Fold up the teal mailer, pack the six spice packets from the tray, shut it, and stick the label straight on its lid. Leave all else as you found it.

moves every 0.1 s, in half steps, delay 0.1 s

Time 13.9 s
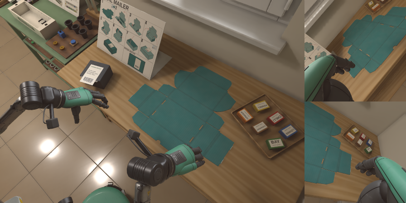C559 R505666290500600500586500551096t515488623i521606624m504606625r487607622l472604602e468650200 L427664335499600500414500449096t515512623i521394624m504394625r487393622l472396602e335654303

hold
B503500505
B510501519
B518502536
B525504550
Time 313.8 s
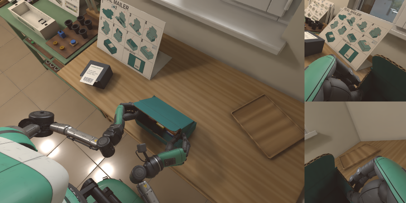C559 R509692320529545584596483476000t515537624i525554626m507550626r490543556l478542550e509686211 L467692353576546547543518412000t515464624i521447626m504452624r488454622l472451609e365687338

Ri497489496m499495497 L502500502t500501500i500498500m500499499r500498500l500498500
Ri497489496 Lt500501499i500493501m500497499r500497500l500497500
Lt500501500i500494501m500496501r500496500l500497500
Lt500505500i500495499m500492501r500492500l499495500
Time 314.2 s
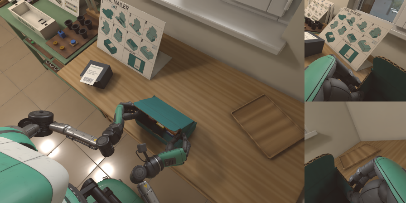C559 R510692320529545584596483476000t515537624i525554626m506549625r490543556l478542551e509686211 L467692353576546546543518412003t515467625i521447626m504451624r488452622l473449609e365687339

Lt500510500i500485497m500486501r500482500l500484500
Lt500514500i500477495m500481501r500477501l499481500
Lt500517500i500475498m500480501r500478500l500478500
Rm500496499l501500500 Lt500514500i500485501m500483500r500487500l500484500
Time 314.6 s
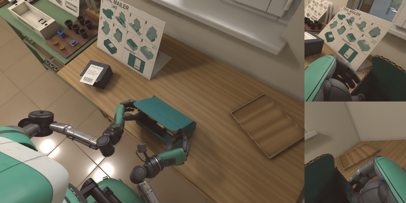C559 R510692320529545584596483476000t515537624i524554626m505549624r490543556l478542551e509686211 L467692353576547546543518411026t515476624i521433624m504437625r488435622l472435609e365687339

Lt500507500i500495502m500490500r500491499l501489500
Lt500501500
Li500502501
L496498498
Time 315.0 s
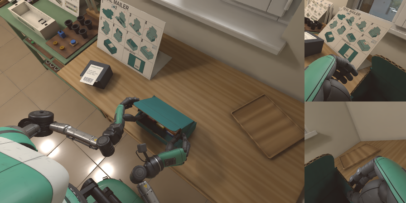C559 R510692320529545584596483476000t515537624i524554626m505549625r490543556l478542551e509686211 L467692353576547546542518411053t515488624i521419625m504420625r488420622l473418609e365687339

L479488488
L462478481498502502500
L456474495489508513500e461470519
L459474515478516528500e454450534
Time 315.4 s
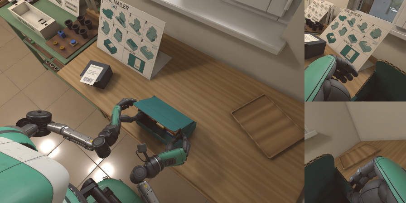C559 R510692320529545584596483476000t515537624i524554626m505549625r490543556l478542551e509686211 L463690351576547545542518411052t515487625i521420626m504420625r488419622l473417609e362686339

Rt496518492i497488495m500497498 L462474533469524540500e451434538
L465474541466530549500e455424539
L477466542470536548500
Ri497490496 L493456537475544546500
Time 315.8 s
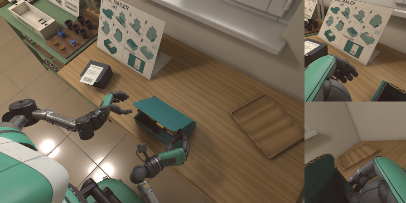C559 R510692320529545584596483476000t515537624i524553626m506549625r490543556l478542551e509686211 L454685356564574521523508403052t515487625i521420626m504420625r488419622l473417609e351673347

L509444533483552543500
L520436531489558539500
Ri497488495 L532434522493560537500
L543436509499558534500
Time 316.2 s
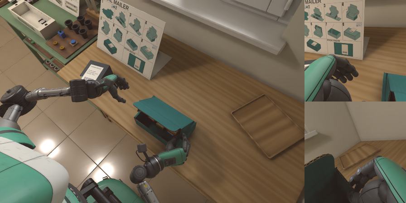C559 R510692320529545584596483476000t515537624i524553626m506549625r490543556l478542551e509686211 L455675363539592491486496401052t515487625i521420626m504420625r488419622l473417609e354662354

L561440483508556531500
Rt495519493i497489496m500498499 L579446458516552527500
L590464445520542521500
L592482445521530514500
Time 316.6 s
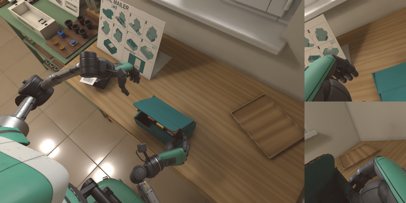C559 R510692320529545584596483476000t515537624i524553626m506549625r490543556l478542551e509686211 L466662360510598485448492415052t515487625i521420626m504420625r488419622l473417609e376655359

L592506445519516511500e595476487
R500504502 L586524445516506505500
L562532447512500501500
L534532451
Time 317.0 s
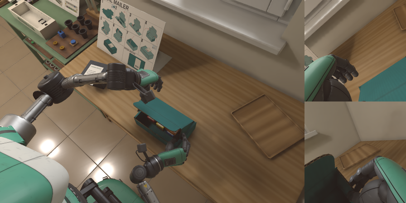C559 R510692320529545584596483476000t515537624i524554626m506549625r490543556l478542551e509686211 L486662349499600497436498423052t515487625i521420626m504420625r488419622l473417609e398650356

Ri497488495 L514522469
hold
hold
hold
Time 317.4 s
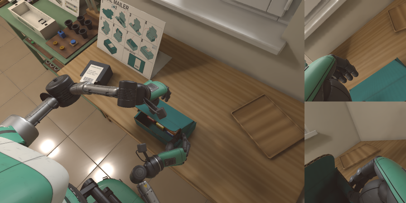C559 R510692320529545584596483476000t515537624i524553626m506549625r490543556l478542551e509686211 L490667342499600500437500423052t515487625i521420626m504420625r488419622l473417609e403651354

L495508492
L491516485500498498500
L489518485
L489516487
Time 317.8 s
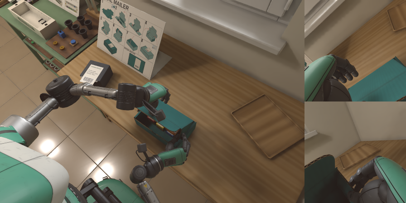C559 R510692320529545584596483476000t514537624i524553626m506549625r490543556l478542551e509686211 L489668340500600500437500422051t515486624i521420626m504420625r488419622l473417609e403653354

L489518487
L491522487502500500500t500502500
L491524491504500498500t500503500
Rm500499500 L491526491506500496500
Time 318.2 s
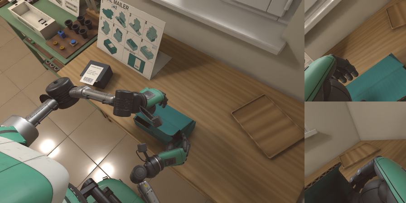C559 R510693320529546584596483477000t513536625i523553626m506549625r490543556l478542551e509686211 L487671337501600500437501422050t515485624i521420626m504420625r488419622l473417609e401655354

L493526492508500495500
L496524494508500495500t500502500
L498518498
hold
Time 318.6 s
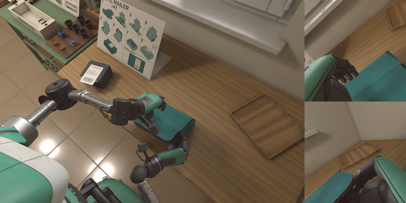C559 R509693320528546584596483477000t512535625i523552625m506549625r490543556l478542551e509686211 L486675336504600504437506422053t515488624i521420626m504420625r488419622l473417609e399657354

Rt499520492 L500508502502500500500t500499501
hold
hold
Lt500498500
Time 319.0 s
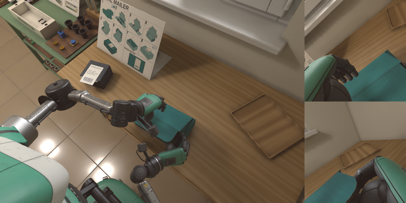C559 R510693320528546584596483477000t512535625i523552625m506549625r490543556l478542551e509686211 L486676336505600505437507422053t515489625i521420626m504420625r488419622l473417609e399658354

hold
Lt500498500
R500496498t500521492i498491496 L498512504504492498500
L497516508506486498500
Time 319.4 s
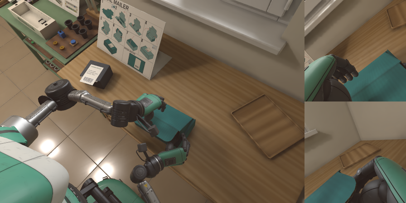C559 R510693320528546584596483477000t512535625i523552625m506549625r490543556l478542551e509686211 L486676336505600505437507422052t515487625i521420626m504420625r488419622l473417609e399658354

L499516508506490496500
L500514506508496495500t500499500
hold
L500508502
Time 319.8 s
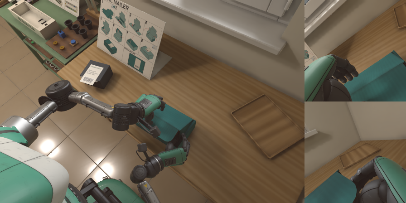C559 R510693320528546584596483477000t513535625i523552625m506549625r490543556l478542551e509686211 L486678337507599509443511419052t515487625i521420626m504420625r488419622l473417609e398659353

hold
hold
R498498498t501517494i499492497
Rt500507498i500497499
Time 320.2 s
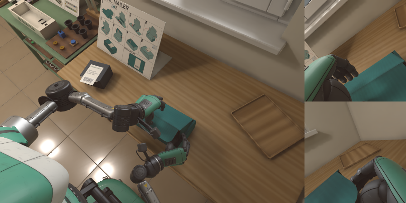C559 R510693320529546584596483477000t513535625i523552625m506549625r490543556l478542551e509686211 L486678337507599509443512419052t515487625i521420626m504420625r488419622l473417609e398659353

R496500498t500499500i500501500m500501500
Rt499499500
R496500500t499498500i499502500m500502500
R498500500500500500500t500498500i499502500m500503500 Lt500498499
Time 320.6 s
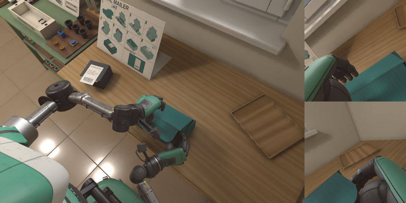C559 R509693320528546584596483477003t513533625i523554626m506550625r490543556l478542551e509686211 L486678337507599509443512419052t515487625i521420626m504420625r488419622l473417609e398659353

Rt500496499i500505499m500507500r500500501l500500501
Rt501496499i500509499m500511500r500498504l501498503
Rt502499500i501507500m500510500r500497505l501498505 Lt500496500
Rr500498506l500499504 L500502502
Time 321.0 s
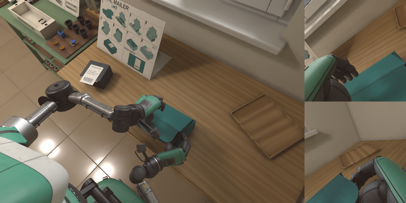C559 R509693320528546584596483477012t513530624i523559625m506556625r490542557l478541552e509686211 L486679337507599510443512419053t515488624i521420626m504420625r488419622l473417609e398659353

R498502498l500499502
R491504481l500500502
R489504461r500500502 Lt500496500
R522502442r500500502l500500502e522468440
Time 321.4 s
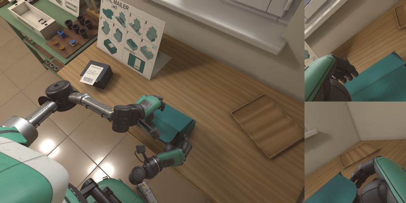C559 R508693318528546584596483477017t515530625i524563625m506563625r490540563l478539556e508686210 L486679337507599510443512419052t515487624i521420626m504420625r488419622l473417609e398659353

R557498438498498500500r500500502e538436419
R571488459480482502500r500500502l500500502
R567478489462466503500
R557474512448454504500l501500501 Lt501497501
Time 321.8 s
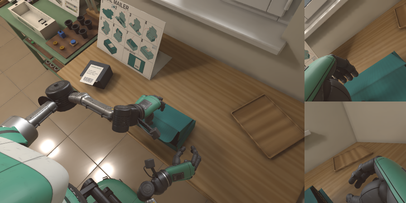C559 R517693307524551583597482483017t515531625i524563625m506563625r490540565l478539559e515674195 L486678337507599510443512419051t514486624i521420626m504420625r488419622l473417609e398659353

R552470524438446507500
R550468528436444507500 Lt501498501
R549466532440442505500 Lt501498500
R541470541450438500500
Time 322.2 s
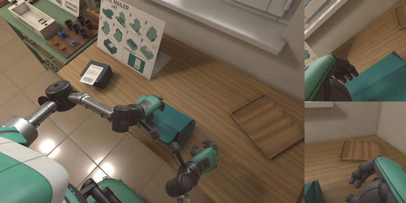C559 R528689310494582557596489526017t515531625i524563625m506563625r490540566l479539560e523656192 L486678337507599510443512419051t515486625i521420626m504420625r488419622l473417609e398659353

R532476550463432493500
R525484560481426483500
R519488569496422478500
R515492571504420478500
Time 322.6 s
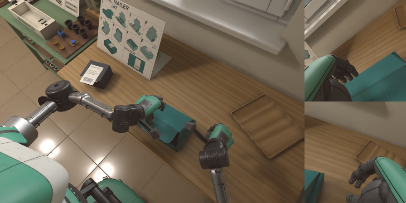C559 R535684319479595524570497571017t515531625i524563625m506563625r490540566l479539560e527654205 L486679337507599510443512419051t515486625i521420626m504420625r488419622l473417609e398659353

R512494573508418477500 Lt501498499
R496502579510418479500
R478510586510418479500 Lt500499499
R457520593513418481500
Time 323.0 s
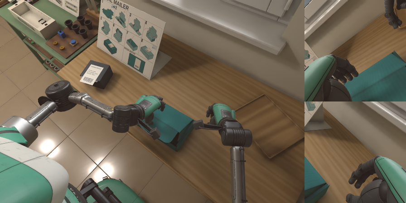C559 R537682334483597516516486598017t515531625i524563625m506563625r490540566l479539560e527656222 L486678337507599510443512419051t515486624i521420626m504420625r488419622l473417609e398659353

R439528597513420485500
R425534590513430487500
R418536578515440489500e446492604
R419542564513454491500e448494582 Lt500499501
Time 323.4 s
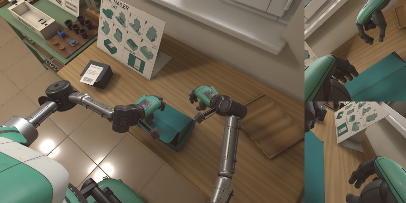C559 R525688355484598515458480588017t515531625i524563625m506563625r490540566l479539560e519657249 L486679337507599510443512419051t515487624i521420626m504420625r488419622l473417609e398659353

R425546548510468495500
R451554522506482498500
R478556502
R494536494
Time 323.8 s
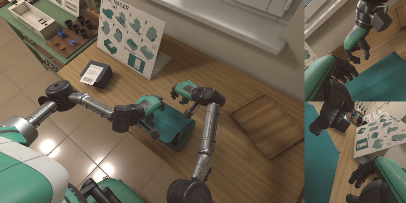C559 R510698365484597518435476572017t515531625i524563625m506563625r490540566l479539560e509658263 L486679337507599510443512419052t516487625i521420626m504420625r488419622l473417609e398659353

hold
hold
hold
R498502494 L498502494500504500500
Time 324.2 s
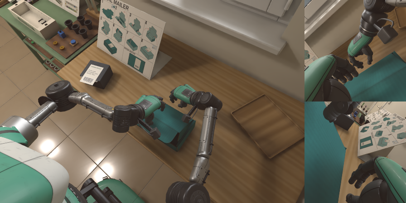C559 R509703364484597518435476572017t515531625i524563625m506563625r490540566l479539560e508660262 L486679337507599510443512419052t515487625i521420626m504420625r488419622l473417609e398659353

R495504490500502500500 L493502488500508500500
R493502486 L489502483
R491500487 L489500483
R489502487 L491502487t499502500
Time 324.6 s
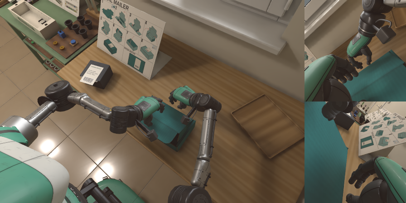C559 R508703363484597518436476573017t515531625i524563625m506563625r490540566l479539560e510662259 L484679335507599509440512421049t515484625i521420626m504420625r488419622l473417609e397660353

R491502489500502500500 L496504494502500500500e498496502
R495500492 L500510500502500498500t499503500
L502514502504500498500
L502518504506500496500t500502499
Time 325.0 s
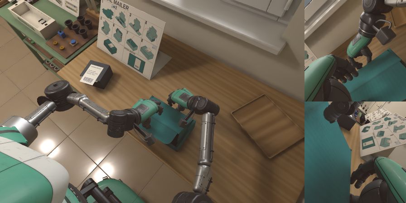C559 R507704361485597519437476574017t515531625i524563625m506563625r490540566l479539560e511664255 L483680333508599510440513421051t515486625i521420626m504420625r488419622l473417609e397660354

L502516504508500495500
L502516506508500493500
Rt501501499 L504516506508500493500t500498500
L505516508508500493500t500497500
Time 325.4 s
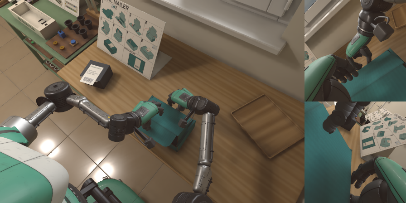C559 R506704360485597519437476573017t514531625i524563625m506563625r490540566l479539560e511664255 L484683334511598515441519422054t515490624i521420626m504420625r488419622l473417609e395661353

L507512508508500495500
L504508506t500496501
Rt501499500 L502504504502500498500t501496501
L500502502t501495501
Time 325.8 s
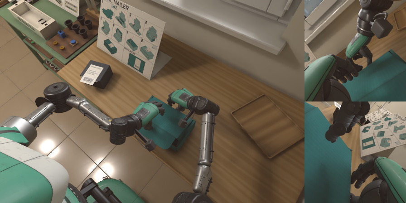C559 R506704360485597519437476573016t515532624i524563625m506563625r490540566l479539560e511664255 L485685335514597519441524423054t514489624i521420626m504420625r488419622l473417609e394662353

Rt501499501 Lt501495500
L500498500i500503500m500503500r500503500l500503500
L500488498504498498500t500495500i500505500m500505500r500505500l500505500
L499474492506498496500t500495500i500505500m500505500
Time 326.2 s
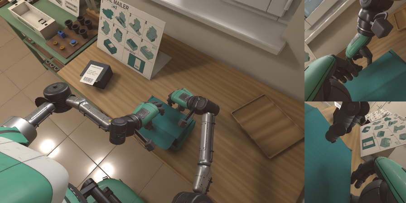C559 R506704361485597519437476573017t515531624i524563625m506563625r490540566l479539560e511664256 L485685335515597519441524423051t515486625i521421626m504420625r488419622l473418609e394662353

L499466488508500495500t500495500i500506500m500505500r500505500l500505500
Rt501500500 L499466486508502495500t500496500i501506500m500505500r500505500l500505500
L497470482508500493500t500496500i501506500m500505500r500505500l500505500
L494472478508500493500t500496500i500506500m500505500r500505500l500505500e514486501
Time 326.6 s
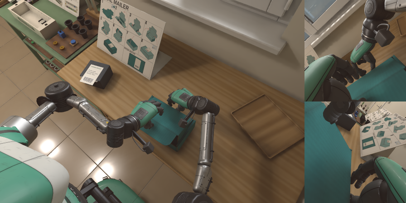C559 R506704361485597519437476573017t515531625i524563625m506563625r490540566l479539560e511664256 L485679333518595524442530424037t515480625i521428626m504427625r488426622l473425609e396660353

L492476477508500495500t500496500i500506500m500505500r500505500l500505500
L490478475506500496500t500495500i500507500m500505500r500505500l500505500
L490478473506500496500t500495500i500507500m500505500r500505500l500505500
L490478473508500495500t500495500i500507500m500505500r500505500l500505500
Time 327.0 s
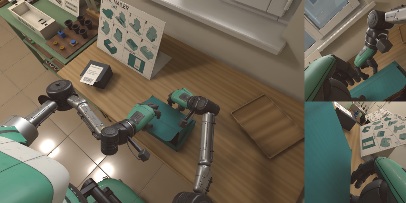C559 R506704361485597518437476573017t515531625i524563625m506563625r490540566l479539560e512664255 L484673329522593528444536426026t515475625i521436626m504433625r488432622l473431609e399658353

L488484473t500495500i500507500m500505500r500505500l500505500
L486490473502500498500t500495500i500507500m500505500r500505500l500505500e514490497
L482498471t500495500i500507500m500505500r500505500l500505500e513452509
L480502471500500502500t500495500i500506499m500505500r500505500l500505500e513424515
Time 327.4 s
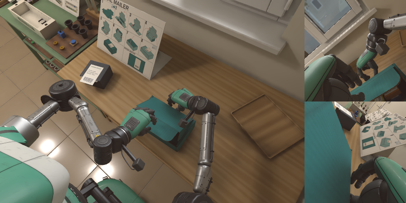C559 R506704361485597518437476573017t515531625i524563625m506563625r490540566l479539560e512664255 L481670323525592532445540427012t515469625i521444626m504440625r488438622l473437609e403657352

L478504474t500495500m500505500r500505500l500505500e513422511
Rt501500499 L478504472496500502500t500494500m500505500r500505500l500505500e512430505
L478504472t500494500m500505500r500505500l500505500e514438499
L480504475498500502500t500494500r500505500e514446495
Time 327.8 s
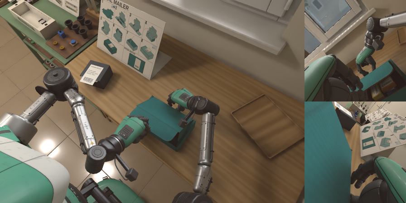C559 R506704361485597518437476573017t515531624i524563625m506563625r490540566l479539560e512664255 L477671317524592531444539427000t515463625i521450625m504446626r488445622l473443609e405641355

L489502485t500496499i500502500e510468495
Lt501490496i499505498m500503498e504490498
Rt500500501 Lt501487495i499508497m500504498
Lt500493497i499504498m500502499
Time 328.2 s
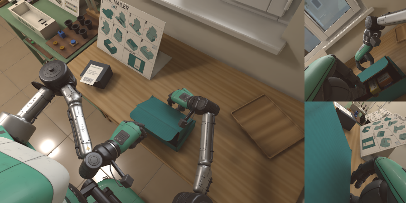C559 R506704360485597519437476573017t516531624i524563625m506563625r490540566l479539560e512664255 L474671313524592530444538426000t515459624i521449626m504450625r488449622l473447609e407634354

L500502500498500502500t501497499i500503499m501500500
L502512504492500507500t501497499e492492503
L507522512485500513500i500503499e484482507
R498500500 L507526516481500515500e481480507
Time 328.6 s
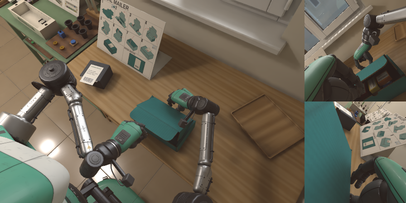C559 R507704360485597518437476573017t515531625i524563625m506563625r490540566l479539560e512664255 L474673314521594528443535425000t515458624i521449626m504450625r488449622l473447609e407633354

Rt499500500 L507528514481500513500e481484507
L509520513485500509500e484490505
L509514511490500507500
L505512508494500504500
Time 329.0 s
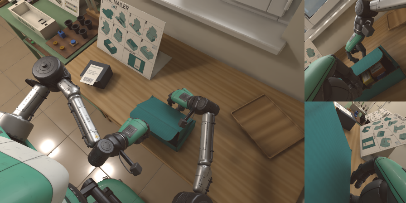C559 R506704361485597519437476573017t515531625i524563625m506563625r490540566l479539560e511664255 L476679316512598515441519422000t515458624i522449626m505450625r488449622l473447609e403630356

Rt501500500 L502512504496500504500t500497499
L502516504496500502500
L502520504496500502500
L504524506
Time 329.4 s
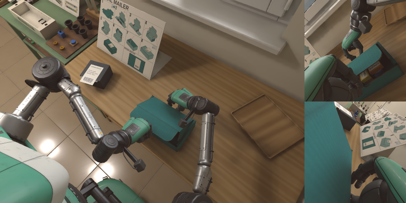C559 R506704360485597519437476573017t514531624i524563625m506563625r490540566l479539560e511664255 L476682317509599512440515421000t515459624i522449626m505452624r488449622l473447609e402631356

L505526508
L507526508m499498501
Rt503500500 L509526511
L509524513
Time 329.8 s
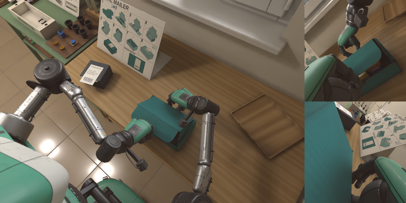C559 R506704361485597519437476573017t513531624i524563625m506563625r490540566l479539560e511664256 L477687318508599511440513421000t515459624i521449626m505453623r488449622l473447609e402634357

Rt504500500i500499500 L509520515
L507512512
Rt505499500
hold
